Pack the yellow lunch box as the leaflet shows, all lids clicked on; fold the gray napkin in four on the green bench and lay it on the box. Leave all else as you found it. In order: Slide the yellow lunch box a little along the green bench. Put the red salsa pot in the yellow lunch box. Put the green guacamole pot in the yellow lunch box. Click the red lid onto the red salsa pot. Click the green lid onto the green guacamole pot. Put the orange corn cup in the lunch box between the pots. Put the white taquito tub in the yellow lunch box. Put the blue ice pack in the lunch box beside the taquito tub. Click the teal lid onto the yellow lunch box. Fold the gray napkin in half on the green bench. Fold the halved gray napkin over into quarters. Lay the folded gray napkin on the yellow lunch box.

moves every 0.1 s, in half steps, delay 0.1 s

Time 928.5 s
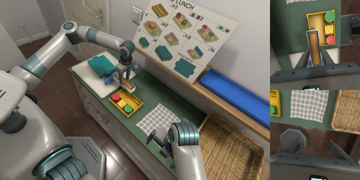C553 R546661282500600500573500431128e544613200 L503676396499600500432499426050e422613428

L541516393e570500451
L527524418
L515526448
L506522471
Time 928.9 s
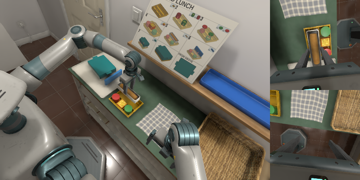C553 R546661282500600500573500431128e544613200 L509679380500600500432500427050e434613420

hold
L499506496
hold
hold
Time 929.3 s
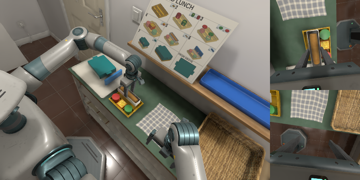C553 R546661282500600500573500431128e544613200 L510682377500600500432500427050e436614419

hold
hold
hold
hold
L496496501
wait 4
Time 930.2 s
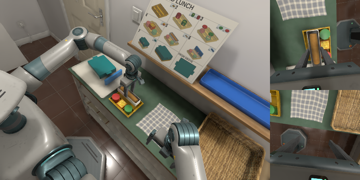C553 R546661282500600500573500431128e544613200 L510682377500600500432500427050e436614419

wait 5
L498524499
L496548499500498500500
L496558499
L498552499
L498544499
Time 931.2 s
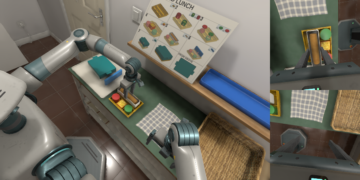C553 R546661282500600500573500431128e544613200 L510687377500600500432500426050e436618420

L496540499
L496532499e504518501
L496522499e504512499
L498512501e502504499
